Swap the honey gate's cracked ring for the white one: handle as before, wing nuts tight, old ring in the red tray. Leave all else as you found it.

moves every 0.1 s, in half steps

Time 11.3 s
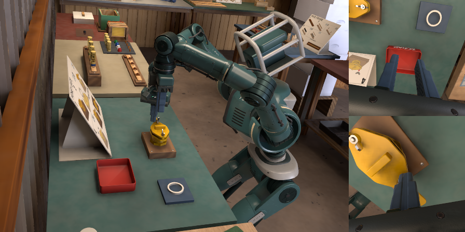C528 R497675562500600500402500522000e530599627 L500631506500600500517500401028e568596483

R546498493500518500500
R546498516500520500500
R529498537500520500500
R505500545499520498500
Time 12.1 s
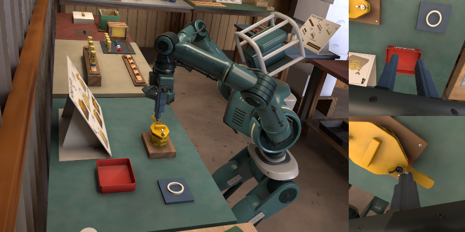C528 R499674570500600499413500549000e532596635 L500631506500600500517500401028e568596483

R471500463500518500500e482520466
R493500454500518500500e485518467
R517500456500520500500e497506472
R537500473500520500500
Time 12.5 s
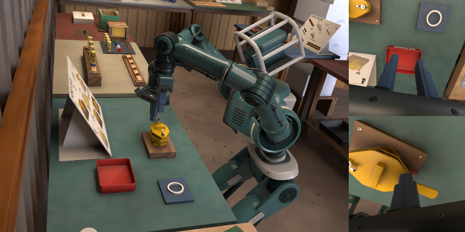C528 R497674563501600500421500561000e529599628 L500631507500600500517500401028e568596483

R549498490498520501500
R543500515500520500500
R529500535500518500500
R507500546500520500500
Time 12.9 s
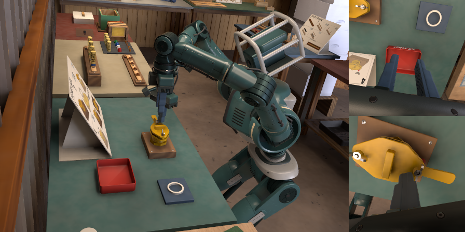C528 R505674563500600500429500571000e533595630 L500631506500600500517500401028e568596482

R484498546500520500500
R464500531501520497500e490512520
R453500512502520499500e477524506
R458500482500520500500
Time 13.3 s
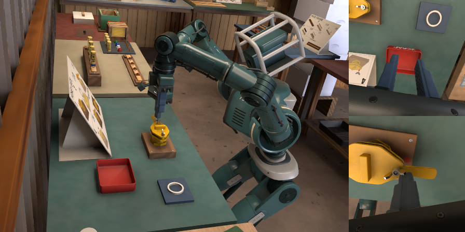C528 R500674570501600500442500581000e531597635 L500631507500600500517500401028e568596483

R469498466501518502500
R484492478500510500500
R497482497500504500500
R508480504
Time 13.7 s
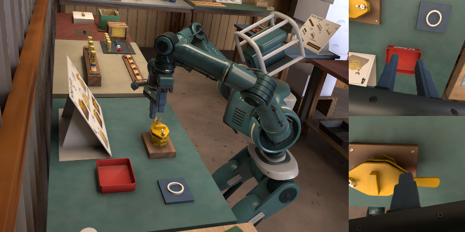C528 R495672566501600500449500586000e530598631 L500631506500600500517500401028e568596482

R516484499500500500526
R523492494
R525496494
R516498497
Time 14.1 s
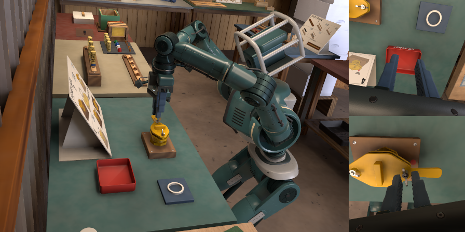C528 R500670566500600500449500586021e532596632 L500631506500600500517500401028e568596482

hold
R500500500
hold
R500502500
R500514500501504502500
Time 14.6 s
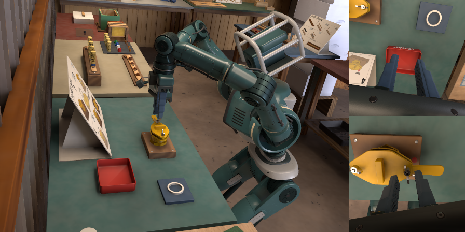C528 R501670566500600500449500586026e532596632 L500631506500600500517500401028e568596482

R502528499501508502500
R502532499500508500500
R500528500
R501518502
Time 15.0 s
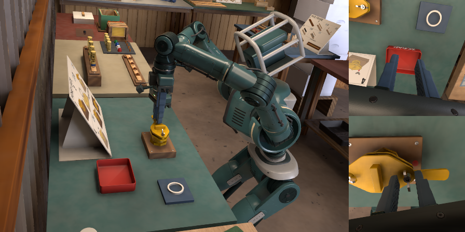C528 R501676566500600500453500588026e531597631 L500631506500600500517500401028e568596482

hold
hold
R500500500500500500474
hold
hold
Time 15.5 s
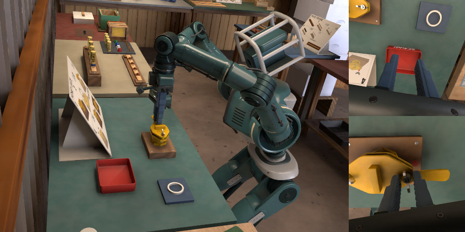C528 R501677566500600500453500588016e531597631 L500631506500600500517500401028e568596482

hold
hold
hold
R500500500500494500500
R500500500500464500500
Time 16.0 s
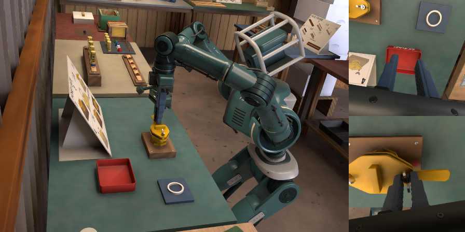C528 R501677566500600500452500588013e531597631 L500631506500600500517500401028e568596482

R500500500500430500500e487514513
R500500500500414500500
R500500500500410500500
R500500500500410500500
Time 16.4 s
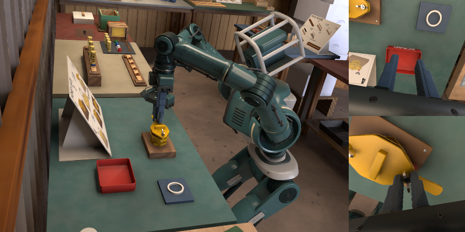C528 R501677566500600500411500546013e527601634 L500631506500600500517500401028e568596482

R500500500500410500500
R500500500500410500500e487520511
R500500500500410500500
R500500500500410500500
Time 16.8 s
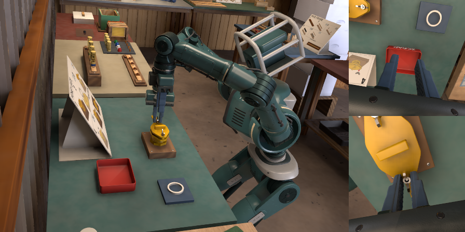C528 R501677566500600500402500482013e523606636 L500631506500600500517500401028e568596483

R500498500500416500500
R500494500500446500500
R500488500
R500482500500498500500
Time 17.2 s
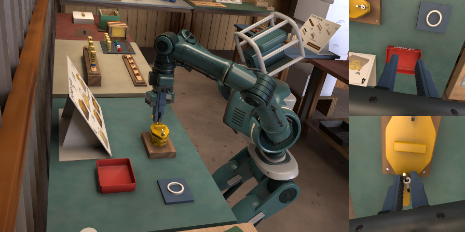C528 R501675566500600500417500445013e521609638 L500631506500600500517500401028e568596483

R502478499
R500484500e506488500
R500494500
hold
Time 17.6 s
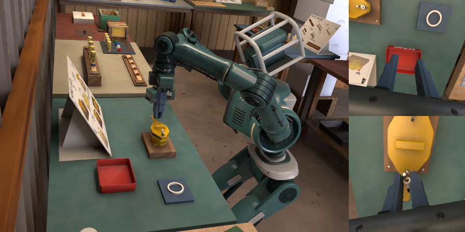C528 R501672566500600500417500445013e523607638 L500631506500600500517500401028e568596483

hold
R513494519500492500500 L503516516500478500500
R529488541500484500500 L507534533500452500500
R545490565500476500500 L511548551500430500500
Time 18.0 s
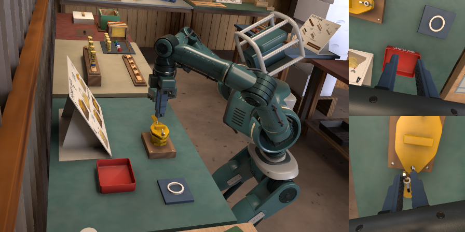C528 R504671570499600500420500440013e523607642 L501634510500600500533500406028e569595483

R556498578499472498500 L512558561500416500500
R557510582499470498500 L514564565499412498500e489506504
R557526580500470500500 L512564566500410500500e484508508
R544554561502476499500e512520559 L511564564500408500500e482508510
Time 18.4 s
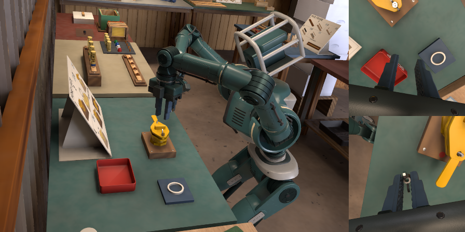C528 R515673587499600499435499424013e528608661 L503648523500600500583500444028e567595484

R529580541502484499500e496526533 L514564565500408500500e481500519
R513596521501492497500e482532508 L513566563500408500500e481498525
R504594507 L512562561500414500500e477500527
R502572499 L512552553500434500500e479502526
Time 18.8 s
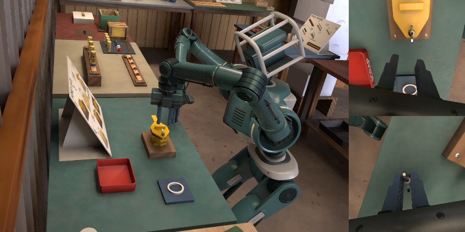C528 R519692592500600500441500420013e525614664 L506662537500600500600500507028e563595489

R502548499 L509540539500458500500e486498526
R500532500 L505522521500478500500
R498524501501500502515 L501506508
R500514500
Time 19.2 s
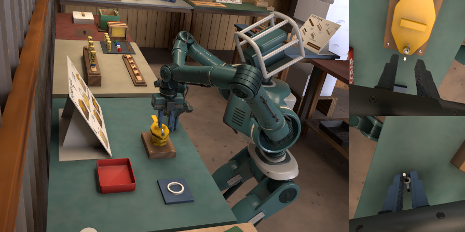C528 R519700592500600500441500419013e523618663 L507667543500600500596500527028e561595493

R502506499500500500500 L500500500
R499504498
hold
hold
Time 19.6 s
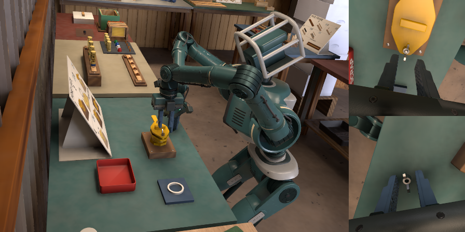C528 R519700592500600500441500419028e523618663 L507667543500600500596500527028e561595493

R500484500 L497522503500502500500
R499464503499500498500 L494544506
R497442510 L496548506
R494436519 L499538503501500502472
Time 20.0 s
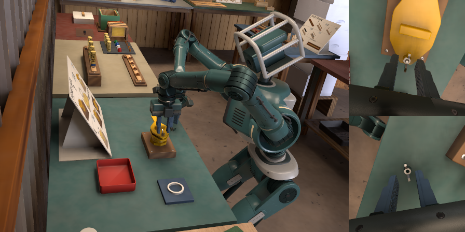C528 R519691594500600500441500419028e525616665 L506675544500600500597500526028e558597494

R491456530 L500522500
R491486537 L499508498
R494500527
hold
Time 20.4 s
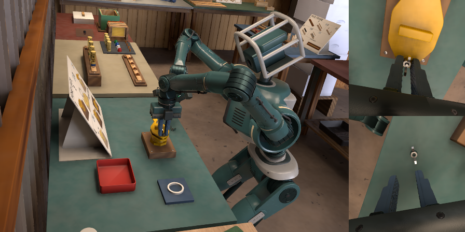C528 R517688600500600499441500419028e529616672 L506677544500600500597500526013e557598493

L500500500
hold
hold
L500500500500492500500
L500500500500454500500e497502499
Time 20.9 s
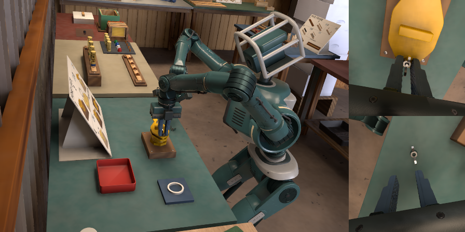C528 R517688600500600500441500419028e529616672 L506677544500600500596500528013e557598493

L500500500499414498500e496506495
L500500500499394498500e496506495
L500500500500398500510e500500500
L500500500500436500508
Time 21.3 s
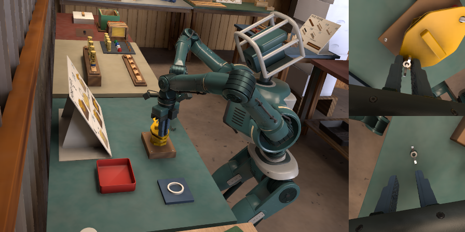C528 R517688600500600500441500419028e529616672 L506677544500600500556500583019e557599493

L500500500500476500500
hold
L500498500
L500486500
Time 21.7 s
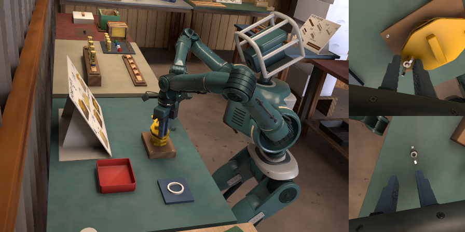C528 R517688600500600500441500419028e529616672 L506677543500600500547500588021e557598493

L501474502
L504474505
L506480511500500500479
L509492520
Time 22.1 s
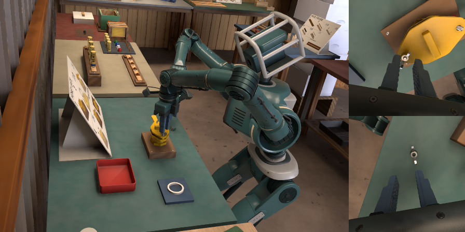C528 R517688600500600500441500419028e529616672 L507672544500600500547500588021e559597493

L512502523
L510514518
L503520509
L482516502499508498500
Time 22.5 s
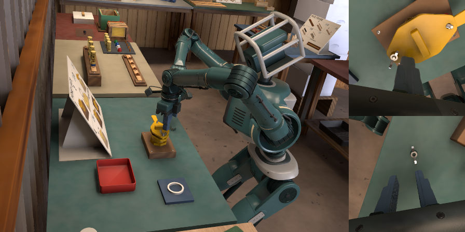C528 R517688600500600500441500419028e529616672 L509674548500600500547500588000e558597496

L460506494500516500500
L459502478500520500500
L473500463500520500500
L493500454499520503500
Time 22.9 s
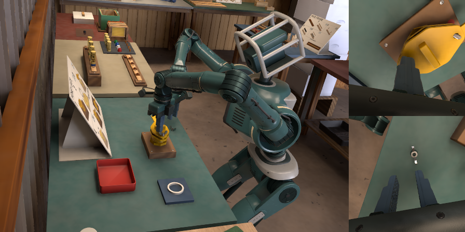C528 R517688600500600500441500420028e529616672 L502675545501600500559499581000e554601494

L517500456499520503500
L535498473500520500500
L545498491499520498500
L542500519500518500500e514488497
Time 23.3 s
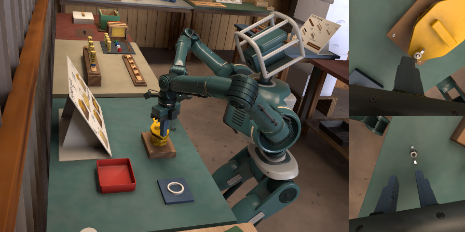C528 R517688599500600500441500419028e529616672 L506675539500600500569500573000e559601487

L530500538500518500500e501488516
L508498548499520498500
L483498544502520499500
L463500527502520499500
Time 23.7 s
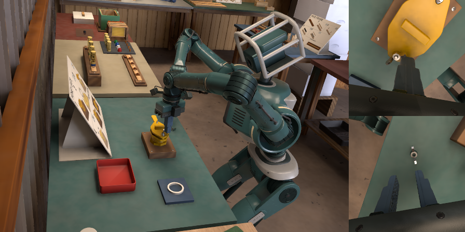C528 R517688599500600500441500419028e529616672 L510675547500600500579500561000e557600492

L452500508502520499500
L458500482500520500500
L468500462501520502500
L493500454501520502500
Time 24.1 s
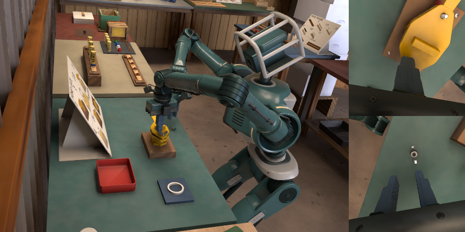C528 R517688600500600500441500420028e529616672 L502674546501600500587500550000e553604492

L517500456501518502500
L537500471498518501500
L545500489500518500500e526488478
L534500499500512500500e518490490
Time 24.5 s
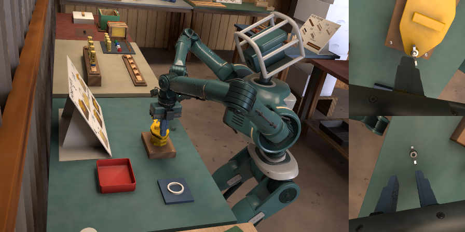C528 R517688599500600500441500419028e529616672 L506674539499600501593500537000e558604485

Re503492497
hold
hold
L509500520499508498500
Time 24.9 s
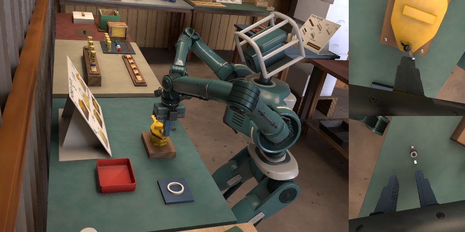C528 R517688600500600500441500419028e529615672 L509674539499600500594500534000e559603484

L517500539499516498500
L505500547500520500500
L485500543500520500500
L463498529500520500500
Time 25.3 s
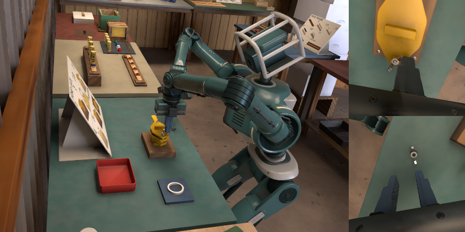C528 R517688599500600500441500419028e529615672 L510674547500600500598500521000e555604489

L454500507500520500500
L456500483503520501500
L469500464501520502500
L493500454501520502500
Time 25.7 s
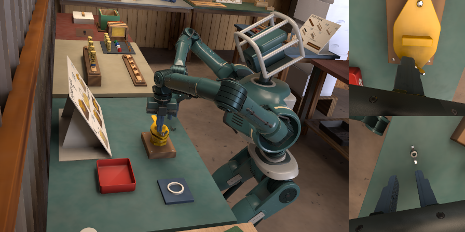C528 R517688600500600500441500419028e529615672 L502674545500600500600500507000e551607490

L516500454501520502500e525500462
L537500471500520500500
L546498493498520501500
L544500517497520499500
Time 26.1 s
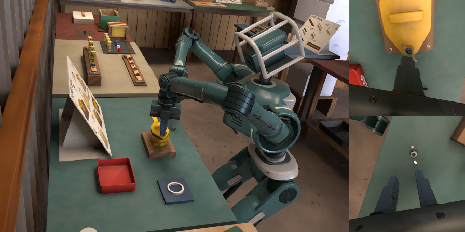C528 R517688600500600500441500419028e529615672 L507674539499600500600501492000e556607483

L531500536499520498500
L505500545502518499500
L484498546502520499500
L465498529500520500500
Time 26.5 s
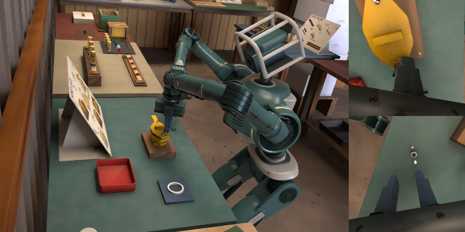C528 R517688599500600500441500419028e529615672 L510674547500600500597500477000e553607487

L455500509500520500500
L454500484500520500500
L469500464502520499500e501510485
L495500453501518502500
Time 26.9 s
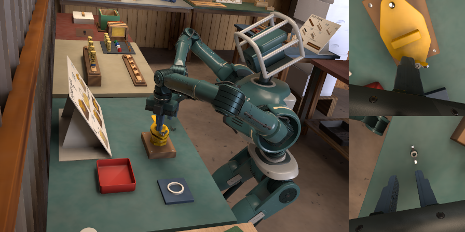C528 R517688600500600500441500420028e529615672 L502674545501600500593499463000e550610488

L516500454501518502500
L537500471500520500500
L547500488497520499500
L544500517497520499500
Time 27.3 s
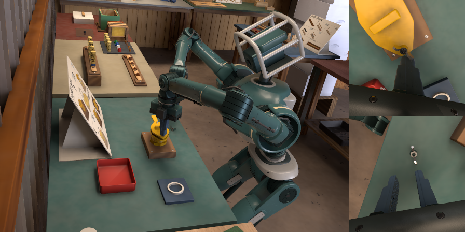C528 R517688600500600500441500419028e529615672 L506674539500600501587501452000e555610481

L529498537499520498500
L510498547499520498500
L486500545500520500500
L463500527502520499500
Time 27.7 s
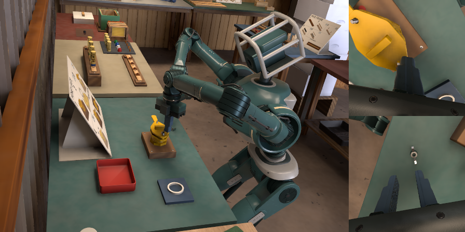C528 R517688599500600500441500419028e529615672 L510674547500600499578500438000e552610485

L453500510502520499500e480510522
L459500484501518502500
L471500463501518502500
L490500453500520500500
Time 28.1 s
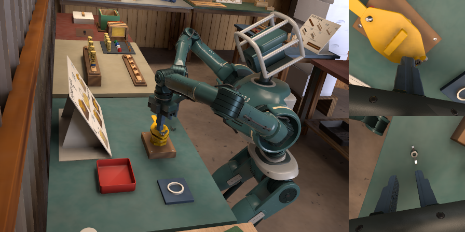C528 R517688600500600500441500419028e529615672 L502674545500600500569500427000e549612487

L514500455500520500500
L537500471500520500500
L547500490500520500500
L539498516498520501500
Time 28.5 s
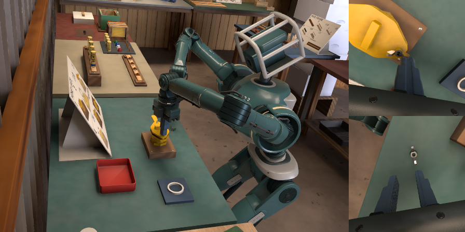C528 R517688599500600500441500419028e529615672 L507674539499600501557501418000e554614479

L530498532499518498500
L518490523499512498500
L506482504e504488505
L493482498e504488505
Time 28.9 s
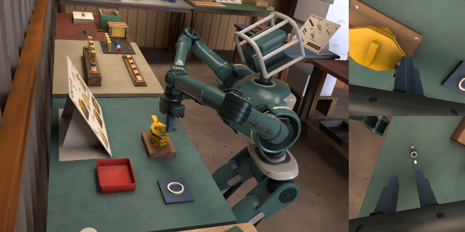C528 R517688600500600500441500419028e529615672 L511672543499600500549500413000e554612481

L484486501502500499526
L477492506
L475496506
L482498504
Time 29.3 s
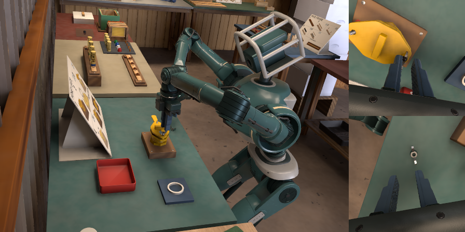C528 R517688600500600500441500419028e529615672 L507669543500600501549501413021e552612483

hold
hold
hold
L500514500498508501500
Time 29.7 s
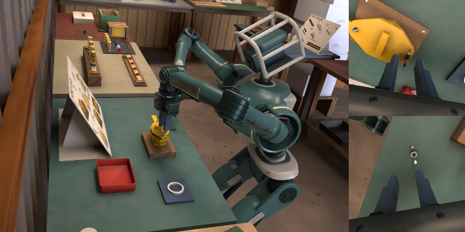C528 R517688600500600500441500419028e529615672 L506670544500600500549501413026e552612483

L500528500497516499500
L500532500499514498500
L500528500500508500500
L502516499
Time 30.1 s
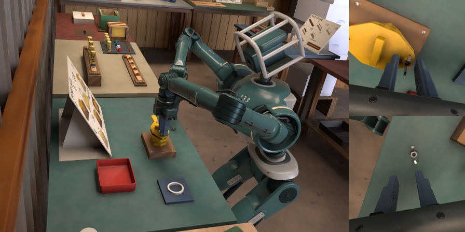C528 R517688600500600500441500419028e529615672 L506676544500600499541499409026e550615483

hold
L500500500
L500500500500500500474
hold
hold
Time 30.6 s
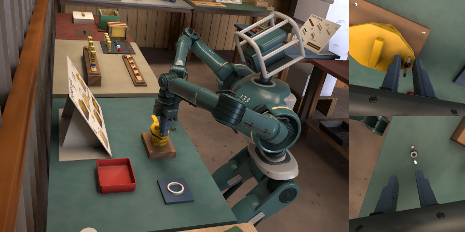C528 R517688600500600500441500419028e529615672 L506676544500600499541499409015e550615483

hold
hold
hold
L500500500500494500500
L499500498500462500500
